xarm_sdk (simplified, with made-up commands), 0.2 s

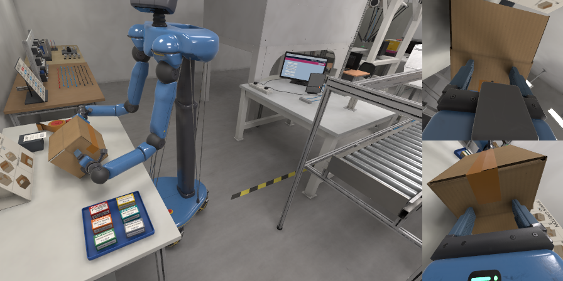R 519 -146 154, 20 97 -14, 55 1 84, 82. L 520 151 156, 21 -97 -12, 54 1 84, 82. Base. Camera 474 1246 870, -46 -71 -53, -86 51 6
right.set_servo_cartesian([518.7, -145.8, 153.6, 99.8, -32.0, 163.1])
right.set_gripper_position(745)
left.set_servo_cartesian([520.2, 151.1, 156.3, 98.3, 31.8, 16.4])
left.set_gripper_position(739)
base.move(0.0, 0.0, 0.0)

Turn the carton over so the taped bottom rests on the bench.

right.set_servo_cartesian([520.6, -141.9, 134.4, 94.3, -15.9, 165.4])
right.set_gripper_position(743)
left.set_servo_cartesian([521.0, 148.0, 136.3, 93.9, 15.3, 14.6])
left.set_gripper_position(738)
